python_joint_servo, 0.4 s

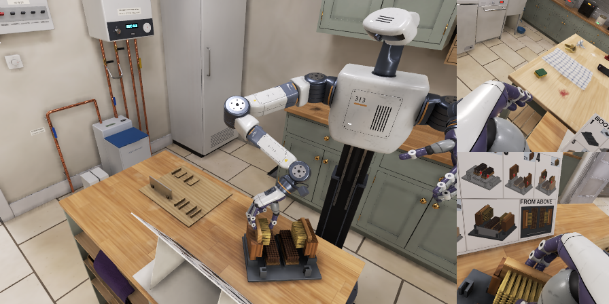R joints 77 42 -108 115 31 -94 146, 533 -213 153, 28 8 -96, 53 -84 9, 41, tips 15 18 124, 24 74 125, 6 74 125, -10 43 56, -22 42 51. L joints 78 56 -51 137 54 -89 134, 505 140 494, 46 -68 -57, -76 -63 15, 96, tips 15 12 123, 21 -106 124, 4 -106 125, -13 -107 122, -28 -104 102. Torso joints 882. Base. Camera 1189 -3 867, -75 -40 -53, -49 87 3
right.servo_j([1.351, 0.729, -1.880, 1.999, 0.536, -1.638, 2.545])
right.gripper.move(0.041)
right.move_thumb(0.015, 0.018, 0.124)
right.move_index(0.024, 0.074, 0.125)
right.move_middle(0.006, 0.074, 0.125)
right.move_ring(-0.010, 0.043, 0.056)
right.move_little(-0.022, 0.042, 0.051)
left.servo_j([1.358, 0.969, -0.893, 2.386, 0.948, -1.548, 2.338])
left.gripper.move(0.096)
left.move_thumb(0.015, 0.012, 0.123)
left.move_index(0.021, -0.106, 0.124)
left.move_middle(0.004, -0.106, 0.125)
left.move_ring(-0.013, -0.107, 0.122)
left.move_little(-0.028, -0.104, 0.102)
torso.move(0.882)
base.move(0.000, 0.000, 0.000)

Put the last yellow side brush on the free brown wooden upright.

right.servo_j([1.330, 0.723, -1.886, 1.982, 0.517, -1.627, 2.552])
right.gripper.move(0.026)
right.move_thumb(0.016, 0.038, 0.120)
right.move_index(0.023, 0.065, 0.123)
right.move_middle(0.006, 0.064, 0.122)
right.move_ring(-0.011, 0.043, 0.055)
